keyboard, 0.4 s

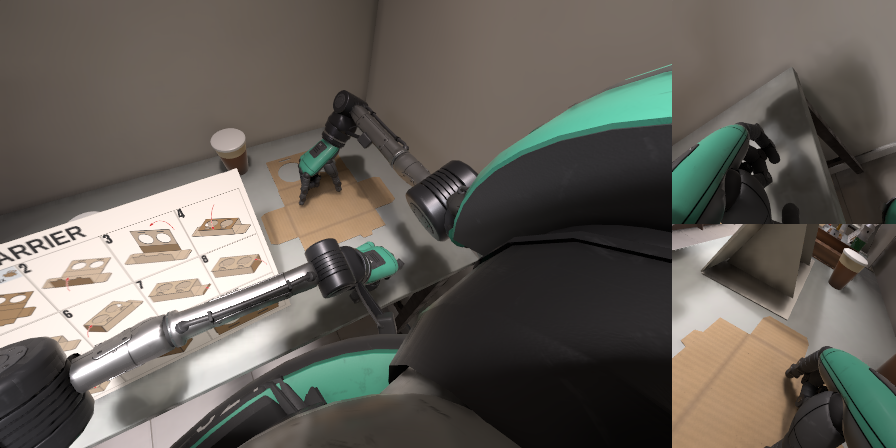R -25 566 471, 9 98 -17, -90 1 -44, 62, tips 15 -5 125, 15 99 126, 6 44 75, -10 41 66, -21 39 60. L 94 549 216, 0 100 0, -80 0 -60, 29, tips 16 -16 107, 16 -77 107, 6 -43 74, -10 -40 66, -21 -39 59. Base. Head -36 54. Camera 593, 2 83 56, 100 -3 0

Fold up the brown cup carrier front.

R> d1 f15 s1
